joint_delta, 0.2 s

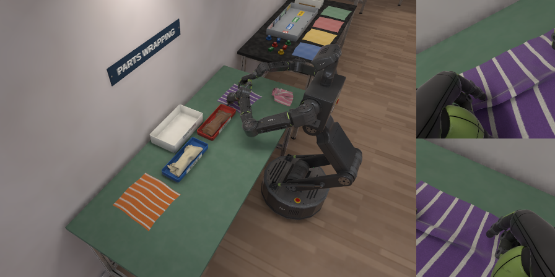R joints 65 36 -66 99 46 -70 67, 569 -95 42, 1 28 -96, 100 -5 0, 54, tips 15 0 124, 15 94 125, 7 44 74, -10 41 66, -21 39 60. L joints 65 31 -69 94 46 -65 64, 571 52 15, -2 -29 -96, -100 6 0, 47, tips 16 -5 127, 15 -92 127, 6 -44 70, -9 -40 62, -21 -39 56. Torso joints 342. Base. Camera -159 1555 1407, 37 -58 -73, -85 -53 -1

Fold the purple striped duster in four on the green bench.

R500499500499500500499501t500500500i500500500m500500500r500499500l500501499 L497499497496500502498505t499503499i500496499m500500497r499499497l500500498 B500500500
